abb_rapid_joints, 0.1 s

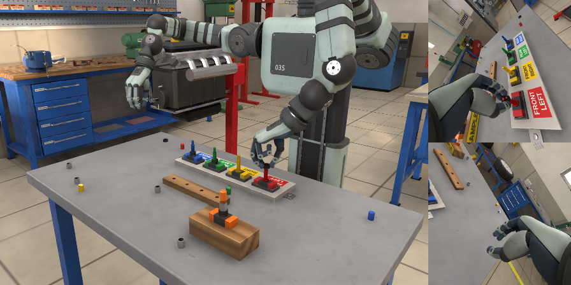R joints 170 85 19 124 59 4 -68, 432 -350 154, -1 1 -100, 97 25 0, 21, tips 12 22 104, 19 56 105, 6 57 105, -8 34 55. L joints 133 -9 -16 126 -52 9 -62, 410 111 78, -1 -2 -100, -50 87 -1, 11, tips 13 -27 104, 20 -51 105, 5 -50 105, -9 -36 48. Torso joints 767. Base. Camera 1074 538 411, -70 -63 -34, -67 74 0
T_ROB_R: MoveAbsJ [169.8,84.6,18.6,123.5,59.4,4.1,-68.4], vmax, fine, tool0;
T_ROB_R: g_MoveTo 21.5;
T_ROB_R: Set_thumb [12.2,22.2,104.3];
T_ROB_R: Set_index [19.3,56.0,105.4];
T_ROB_R: Set_middle [5.6,56.6,105.1];
T_ROB_R: Set_ring [-8.1,33.9,55.1];
T_ROB_L: MoveAbsJ [132.7,-9.1,-16.2,126.0,-51.8,9.4,-62.0], vmax, fine, tool0;
T_ROB_L: g_MoveTo 10.9;
T_ROB_L: Set_thumb [13.1,-27.2,103.7];
T_ROB_L: Set_index [20.2,-50.8,105.0];
T_ROB_L: Set_middle [5.4,-50.5,104.7];
T_ROB_L: Set_ring [-8.6,-36.2,47.6];
Set_torso [766.5];
Set_base [0.0,0.0,0.0];

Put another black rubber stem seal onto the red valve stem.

T_ROB_R: MoveAbsJ [169.7,84.5,18.6,123.5,59.3,4.1,-68.4], vmax, fine, tool0;
T_ROB_R: Set_thumb [12.3,22.0,104.3];
T_ROB_R: Set_index [19.1,56.4,105.5];
T_ROB_R: Set_middle [5.6,57.0,105.1];
T_ROB_L: MoveAbsJ [130.8,-8.8,-15.9,125.2,-51.5,10.6,-62.6], vmax, fine, tool0;
T_ROB_L: g_MoveTo 0.0;
T_ROB_L: Set_thumb [13.9,-34.0,101.8];
T_ROB_L: Set_index [19.5,-47.2,104.0];
T_ROB_L: Set_middle [5.2,-47.8,103.6];
T_ROB_L: Set_ring [-8.6,-35.7,48.0];
Set_base [0.1,0.0,0.0];
